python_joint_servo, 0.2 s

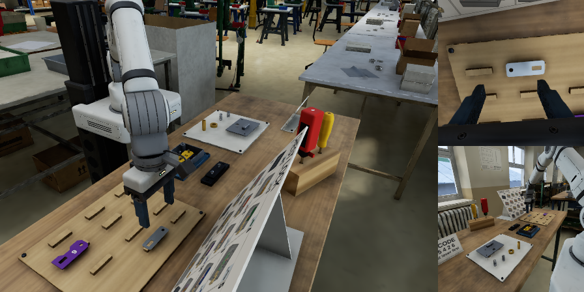R joints 41 43 84 0 54 -40, 526 -404 65, -1 0 -100, -1 -100 0, 69. Torso joints 508. Base. Camera 843 -729 490, -40 75 -52, 87 48 2
arm.servo_j([0.714, 0.743, 1.467, -0.002, 0.938, -0.704])
arm.gripper.move(0.069)
torso.move(0.508)
base.move(0.000, 0.000, 0.000)

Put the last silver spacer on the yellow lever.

arm.servo_j([0.729, 0.817, 1.377, -0.005, 0.948, -0.716])
